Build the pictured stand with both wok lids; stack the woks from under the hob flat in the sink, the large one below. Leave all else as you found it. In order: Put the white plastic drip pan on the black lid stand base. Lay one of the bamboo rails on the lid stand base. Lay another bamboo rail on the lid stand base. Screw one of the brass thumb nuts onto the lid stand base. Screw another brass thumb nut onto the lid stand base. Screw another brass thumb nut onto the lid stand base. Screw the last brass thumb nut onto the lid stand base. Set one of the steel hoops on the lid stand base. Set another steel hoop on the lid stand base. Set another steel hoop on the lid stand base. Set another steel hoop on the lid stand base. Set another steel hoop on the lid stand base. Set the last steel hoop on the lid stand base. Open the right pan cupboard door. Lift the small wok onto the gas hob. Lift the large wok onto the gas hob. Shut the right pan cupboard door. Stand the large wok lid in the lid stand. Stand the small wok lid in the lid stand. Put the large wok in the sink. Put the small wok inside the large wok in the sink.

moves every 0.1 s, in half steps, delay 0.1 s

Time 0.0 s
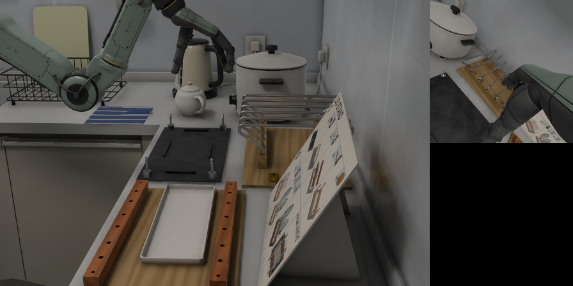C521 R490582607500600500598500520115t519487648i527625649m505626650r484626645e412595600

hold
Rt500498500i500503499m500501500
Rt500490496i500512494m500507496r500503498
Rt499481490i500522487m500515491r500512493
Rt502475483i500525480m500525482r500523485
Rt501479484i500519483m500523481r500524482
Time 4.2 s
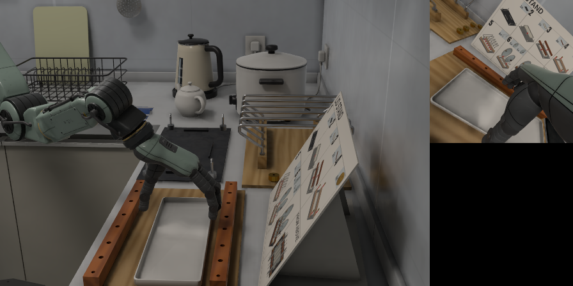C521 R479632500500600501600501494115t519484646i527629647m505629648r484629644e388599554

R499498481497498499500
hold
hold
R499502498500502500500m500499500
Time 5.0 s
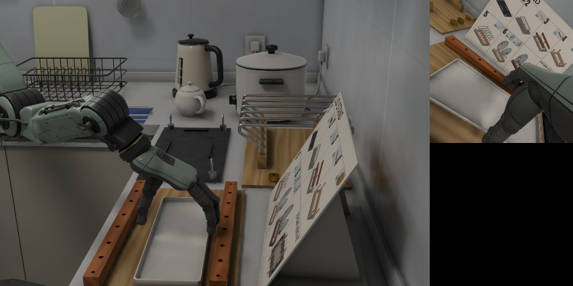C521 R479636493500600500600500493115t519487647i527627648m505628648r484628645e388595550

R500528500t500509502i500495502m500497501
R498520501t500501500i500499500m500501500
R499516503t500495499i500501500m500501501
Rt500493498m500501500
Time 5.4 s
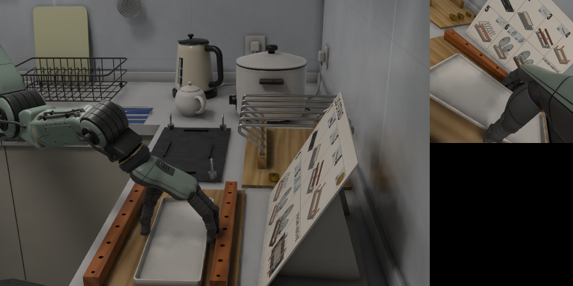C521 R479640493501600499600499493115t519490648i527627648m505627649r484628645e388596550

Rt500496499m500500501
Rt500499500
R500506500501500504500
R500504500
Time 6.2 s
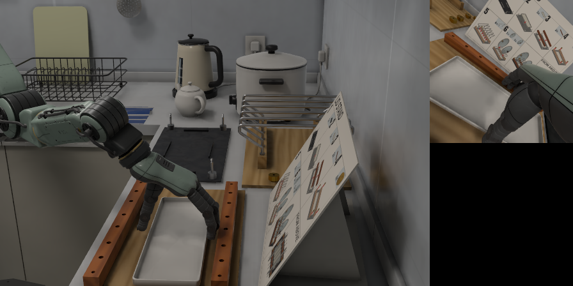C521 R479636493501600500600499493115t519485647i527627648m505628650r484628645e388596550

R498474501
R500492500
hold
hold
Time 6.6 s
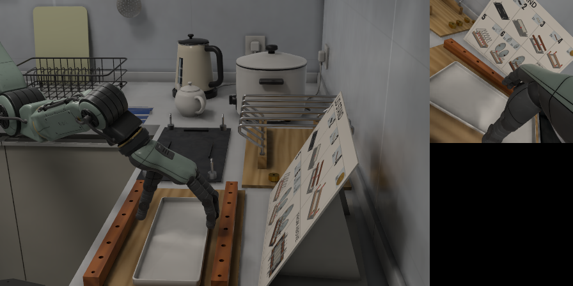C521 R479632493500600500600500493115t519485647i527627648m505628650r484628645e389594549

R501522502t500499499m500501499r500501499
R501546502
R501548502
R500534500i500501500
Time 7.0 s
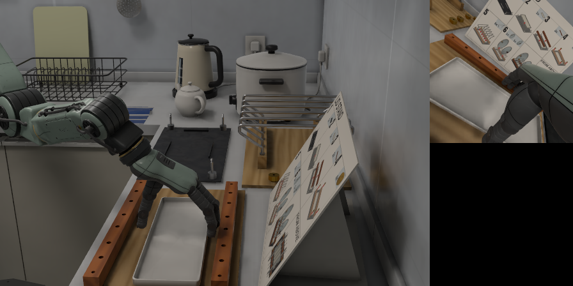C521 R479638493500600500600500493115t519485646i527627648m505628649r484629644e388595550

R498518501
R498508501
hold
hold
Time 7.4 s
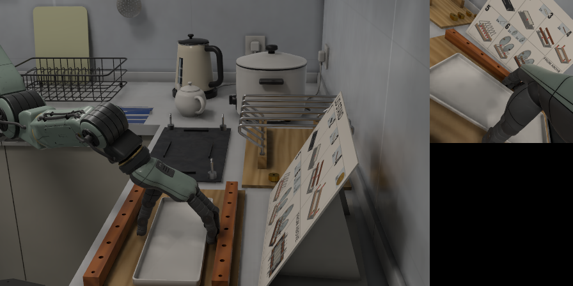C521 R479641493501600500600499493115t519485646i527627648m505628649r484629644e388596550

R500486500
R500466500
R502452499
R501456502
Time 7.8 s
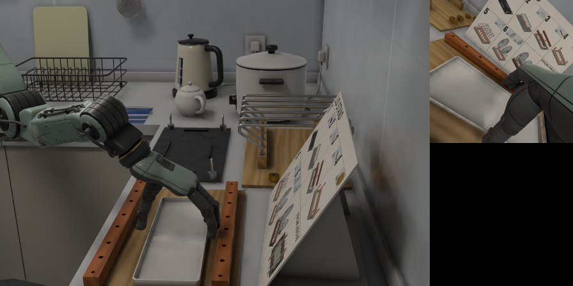C521 R479636493500600500600500493115t519484646i527627648m505628649r484629644e388596550

R501474502
R500490500
hold
hold
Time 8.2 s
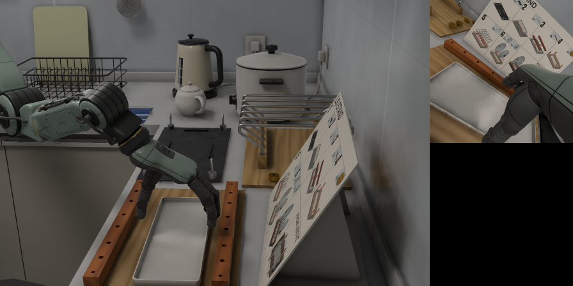C521 R479631493500600500600500493115t519484646i527627648m505628649r484629644e389594549

R500516500502500499500i500501499
R500532500
R500540500
R500534500
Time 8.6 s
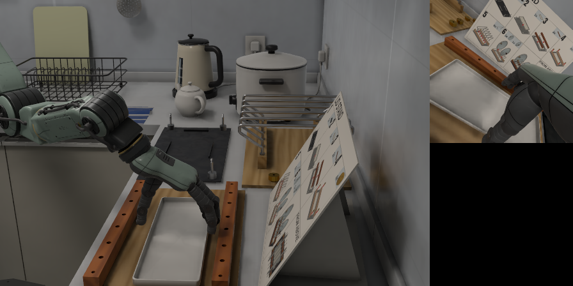C521 R479636493500600501600500493115t519484646i527624649m505628649r484629644e389594549

R500526500
R500520500
R498512501i500506497
Ri501506497
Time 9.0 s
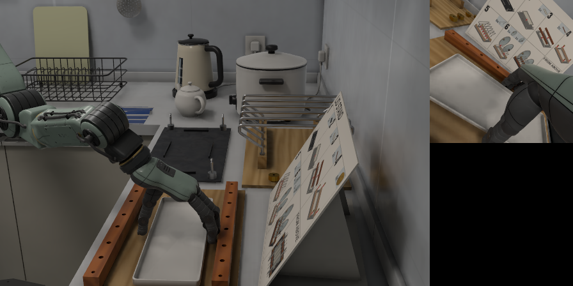C521 R479641493501600500600499493115t519484646i527625649m505627649r484629644e388595550

Ri501507496
Ri501507496m500501499
R500504500i500507495
R500486500i500503498m500501500
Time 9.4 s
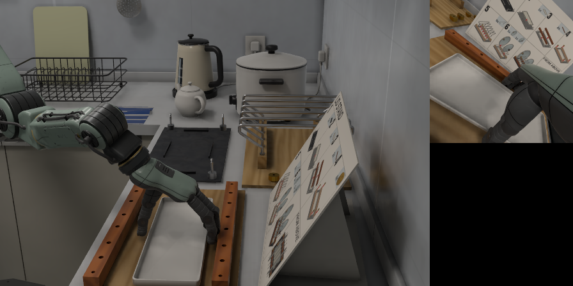C521 R479641493502600500600498493115t519484646i527628648m505628648r484629644e387596550

R500466500i500499500
R502454499
R501456502i500498501
R499472503
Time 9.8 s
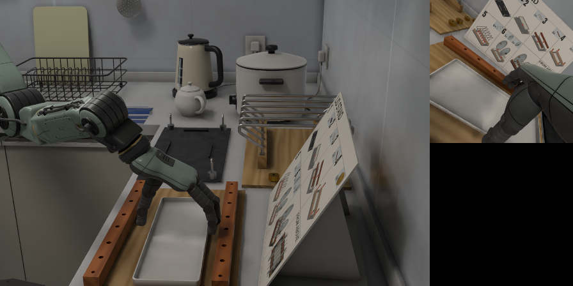C521 R479634493501600500600499493115t519484646i527629647m505629648r484629644e388595549

Ri500499500
hold
hold
R499522498500498500500t500499500r500501500
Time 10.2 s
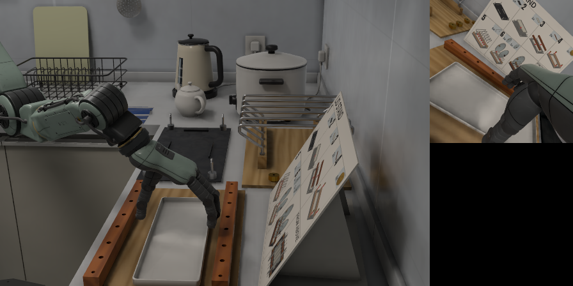C521 R479632493500600501600500493115t519484646i527628647m505629648r484629644e389594549

R499546498
R500550500498498501500
R500536500
R500518500
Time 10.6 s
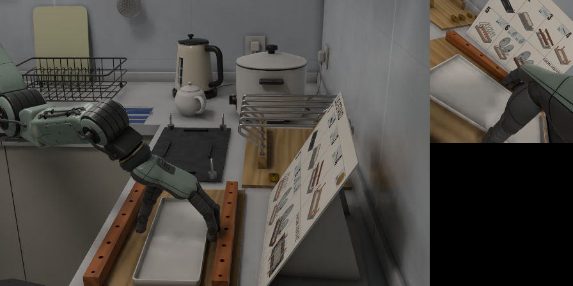C521 R479640493500600500600500495115t519483646i527628647m505629648r484630644e388595549

hold
hold
R500486500
R500466500
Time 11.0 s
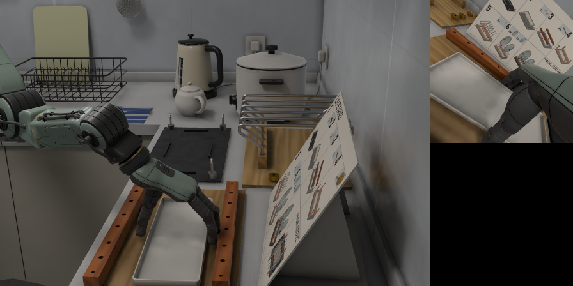C521 R479641493501600499600499495115t519483646i527628647m506629648r484630644e388596550

R500454500
R499456503
R501472502
hold
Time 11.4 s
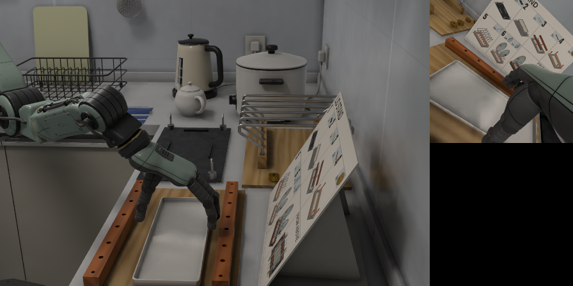C521 R479632493500600499600500495115t519483646i527628647m505629648r484630644e389594549

R500500500
hold
hold
hold
R500520500
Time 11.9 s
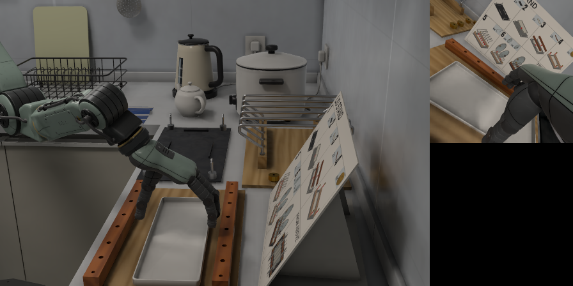C521 R479631493500600500600500495115t519483646i527628647m505629648r484630644e389594549

R502538499502502499500
R501542502
R498530501500500500500
R492518501
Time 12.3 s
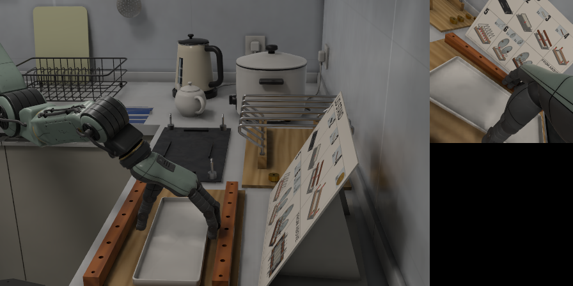C521 R479639493500600501600500494115t519483646i527628647m505629648r484630644e388595549

R487508501
R485508501
R487510501
R492508501
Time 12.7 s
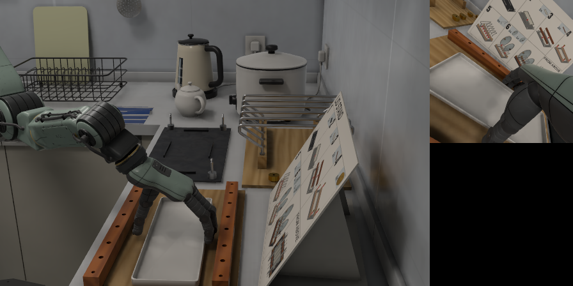C521 R477641493501600500600499494115t519483646i527630646m505631648r484630644e387597550

Rm500497500
Ri500497502
Ri500496502m500496501
Rm500496501
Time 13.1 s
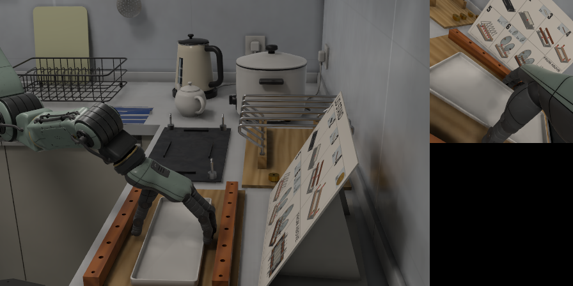C521 R477641493501600500600499494115t519483646i527631647m505631647r484630644e386598550

Ri500495501m500495501
hold
Ri500497501
hold
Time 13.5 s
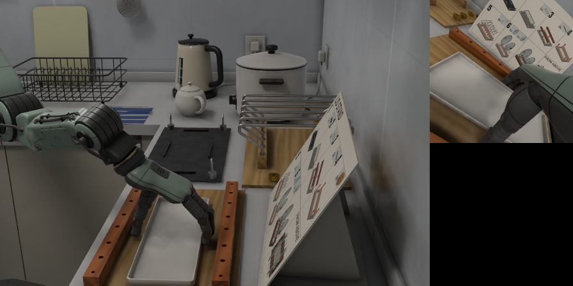C521 R476641493500600500600500494115t519484646i527628647m505627648r484630644e386598550

Rt500503502i500501500m500501500r500497501
R500498500t500507502m500502500r500493502
Rt500510502i500501499r500490502
R500496500t500510502i500501499r500489501
Rt500497499i500499500r500499500
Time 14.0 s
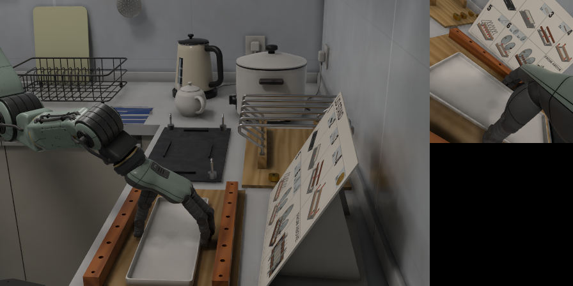C521 R476641493500600501600500494115t519490648i527629647m505629648r484624645e386598550

R500498500t500507502i500493503m500496501r500499501
Rt500518503i500487504m500493501
Rt500525504i500486504m500492501r501496501
R500492500
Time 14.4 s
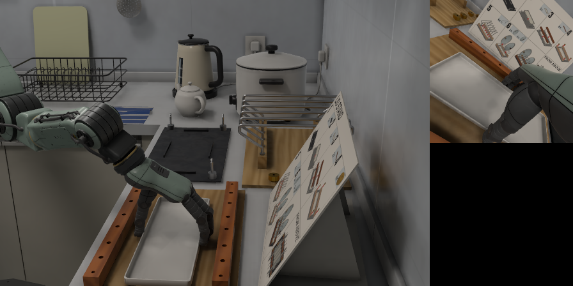C521 R476641493500600500600500494115t520491648i527626648m505626649r483624646e386598550

R501470502t500526504i499482505m500490502
R500444511r500495501
R500424534
R501426559t500527504m500492501
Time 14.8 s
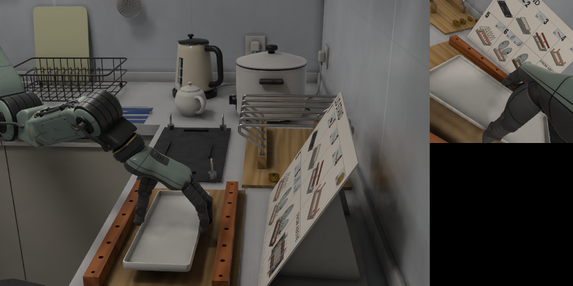C521 R476633495500600500600500494115t520491648i527624649m505624650r484623646e386597550

R503450587
R504478606
R504494612
R504498612
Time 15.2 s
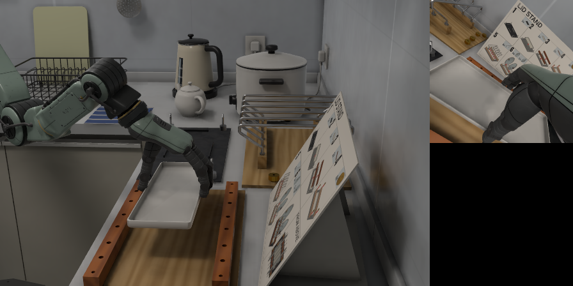C521 R477624514501600500600499494114t520490649i527624650m505624650r483623646e387604559

R503498613
R503498614502502499500
R504498612i500485504
R504498612
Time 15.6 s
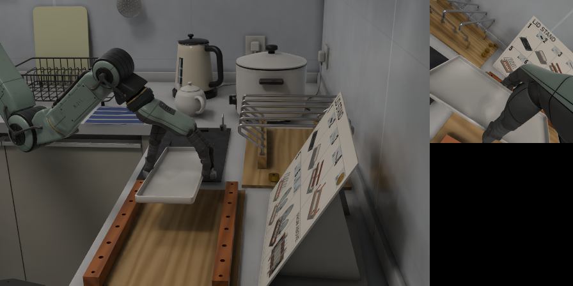C521 R477623539501600500600499493114t520490649i527624650m505624650r483623646e385612572

R504496610
R502496611
R502498611
R504496610
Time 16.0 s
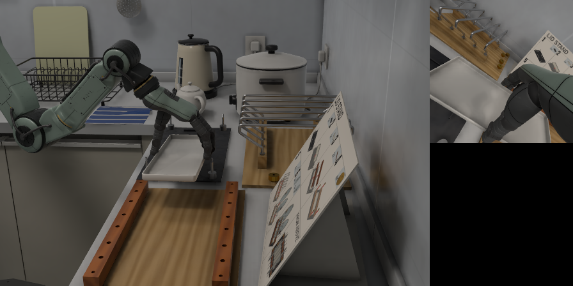C521 R478623563501600500600499493114t520490648i527623650m505623650r483622646e383618584

R504496610
R504496610
R504498610
R504496610
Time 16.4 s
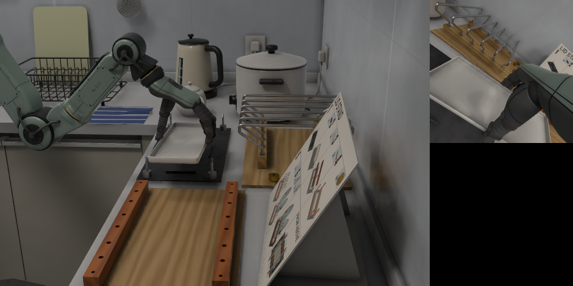C521 R478622588501600500600499493114t520490648i527623650m505623650r483622646e383620596

R502498611
R502504606
R502526600502502499500
R502548583
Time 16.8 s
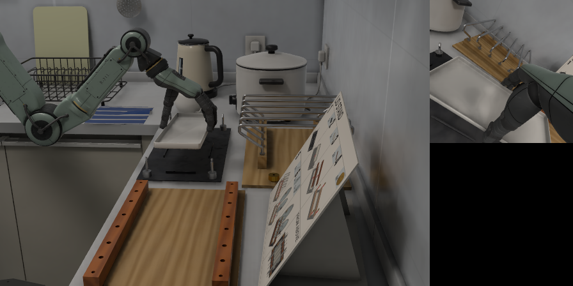C521 R479623612501600500600499493114t520490648i527623650m505623650r483622646e382621606

R502566551t499529504i499487503m501494500
R500566522
R500540504
hold
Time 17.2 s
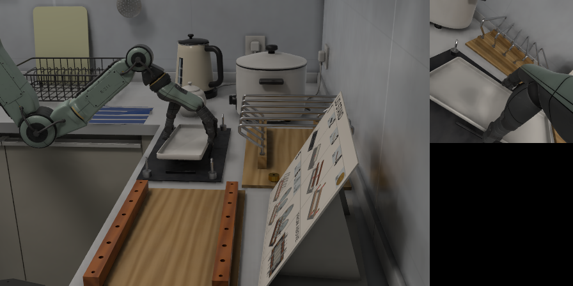C521 R479636622501600501600499492114t519490648i527623650m506623650r483622646e376624611

hold
hold
R499508498499498503500
R499518498
R500520500499500503500t501529504i500488503m500494501
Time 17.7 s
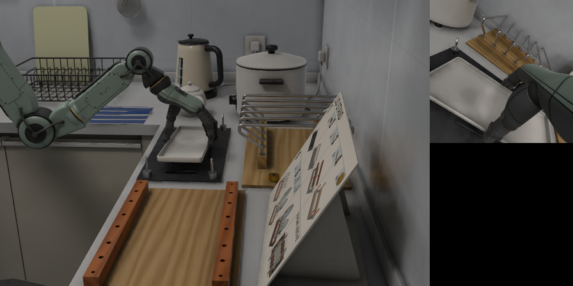C521 R479637621500600501600500492114t519490648i527622650m506623650r483622646e375625611

R498516501
R498508501
hold
hold
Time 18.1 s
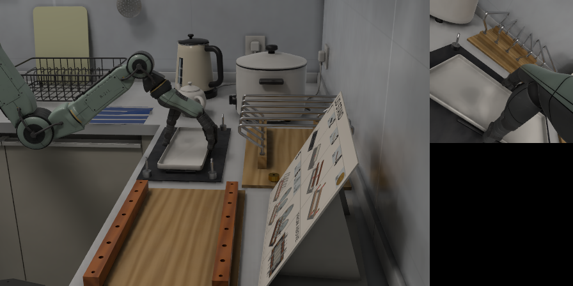C521 R479640621500600500600500492114t519490648i527623650m506623650r484621646e374625611

R500508500t501515503i500494502m500497500r500499500
Rt500501500i500501500m500501500r500501500
Rt500499500
Ri500501500m500501500r500501500
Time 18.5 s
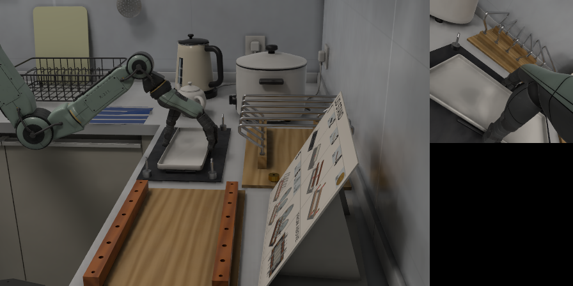C521 R479640621501600500600499492115t519488648i527624649m506624650r484622646e374625611

Rm500501500r500501500
Rt500501500i500501500m500502500r500501500
Rt500497499i500506498m500505498r500505499
Rt500491496i500509495m500508496r500509496
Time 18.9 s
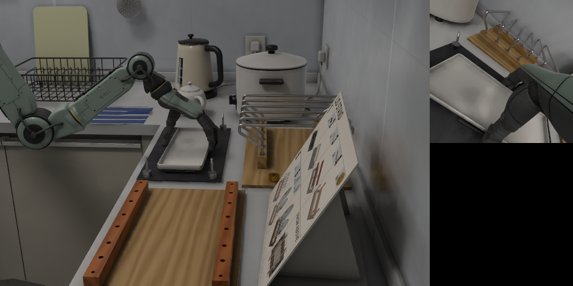C521 R479641621500600500600500492115t519487647i527626649m506626650r483624646e374625611

Rt500489495i500511494m500507496r500509496
Rt500493496i500504497
Rt500500499
Ri500497501
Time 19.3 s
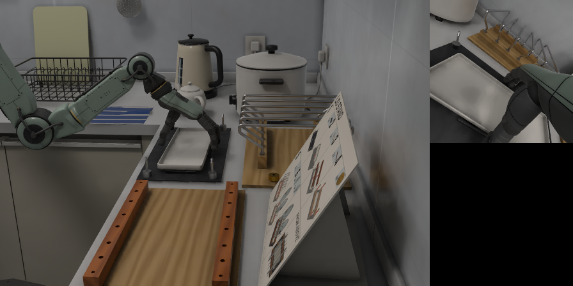C521 R479641621499600500600501492115t519477643i527635644m506633646r483633642e374625611

hold
hold
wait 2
R500490500
R500474500
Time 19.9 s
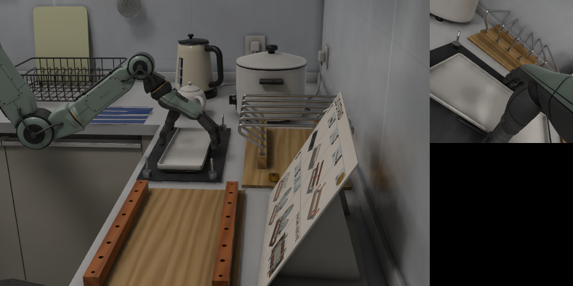C521 R479641621499600500600501492115t519480643i527633645m506634646r483633642e374625611

R500464500
R500462500
R501470502
R500486500
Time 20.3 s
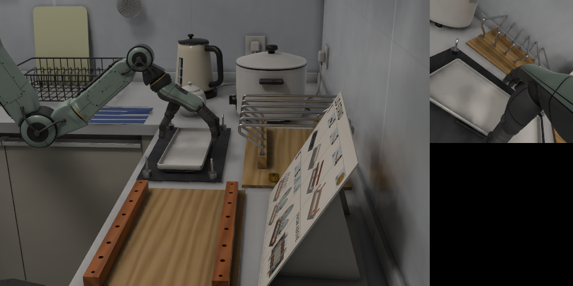C521 R479634621500600500600500492115t519480643i527633645m506634646r483633642e377624611

R500496500
hold
hold
R500522500
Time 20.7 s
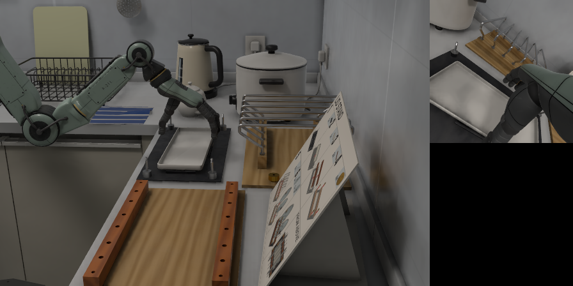C521 R479632621499600500600501492115t519480643i527633645m506634646r483633642e378623612

R500542500500502500500
R500544500
R500536500
R500520500499500498500
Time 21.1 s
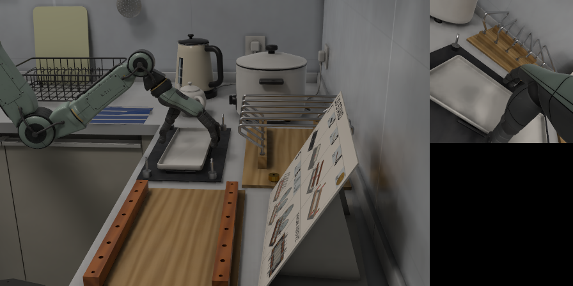C521 R479640621499600500600501492115t519480643i527633645m506634646r483634642e375625611

hold
hold
hold
Rt500503502i500498502m500496502r500496502
Rt500507504i500494504m500493504r500492504
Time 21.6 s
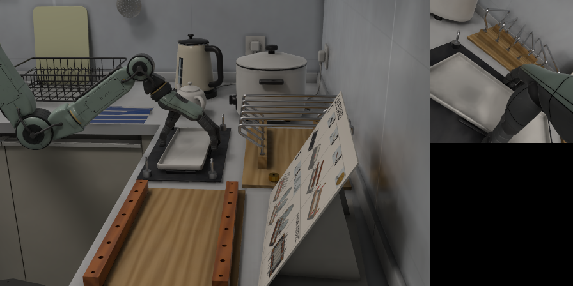C521 R479642621500600500600500492115t519480643i527633645m506634646r483633642e373626611

Rt500510505i500491505m500490504r500489503
Rt501506503m500495502r500495502
Rt501505502i500493502m499500500r500496500
Rt500503501i500498501m499500500r500497500
